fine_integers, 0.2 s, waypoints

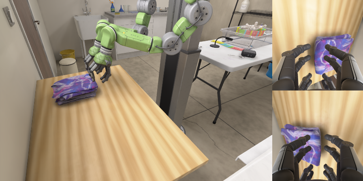R 479 -78 99, 38 1 -92, -92 -2 -38, 38, tips 18 -27 147, 18 27 147, -18 27 147, -18 -27 147. L 476 43 100, 38 0 -92, 92 2 38, 38, tips 18 27 147, 18 -27 147, -18 -27 147, -18 27 146. Base. Camera 601 787 518, -36 -74 -57, -90 43 1
47850,-7761,9937,-20241,19867,-3908,3801,1811,-2713,14703,1842,2688,14686,-1842,2658,14719,-1842,-2711,14672,47602,4252,9999,19876,20251,4007,3806,1831,2723,14685,1842,-2682,14668,-1842,-2734,14662,-1842,2666,14642,0,0,0

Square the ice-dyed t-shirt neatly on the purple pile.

48352,-7705,9429,-20504,20132,-3444,3762,1811,-2720,14701,1842,2695,14680,-1842,2665,14714,-1842,-2720,14667,48208,4305,9536,20151,20602,3620,3816,1831,2731,14684,1842,-2715,14663,-1842,-2742,14657,-1842,2712,14638,2,-1,-1
